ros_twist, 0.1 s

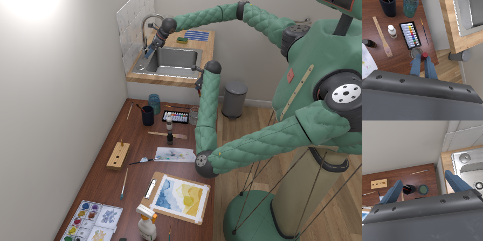R 810 -580 436, 61 -5 -79, -8 -100 0, 109. L 507 -367 326, 27 -48 -84, -61 -75 24, 12. Base. Camera 635 842 1130, -2 -75 -66, -100 1 2

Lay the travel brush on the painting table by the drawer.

right_twist: {linear: {x: 0.000, y: 0.000, z: 0.000}, angular: {x: 0.00, y: 0.00, z: 0.00}}
right_gripper: {position: 0.109}
left_twist: {linear: {x: -0.016, y: 0.118, z: -0.041}, angular: {x: -0.14, y: 0.58, z: 0.61}}
left_gripper: {position: 0.000}
cmd_vel: {linear: {x: 0.000, y: 0.000}, angular: {z: 0.00}}
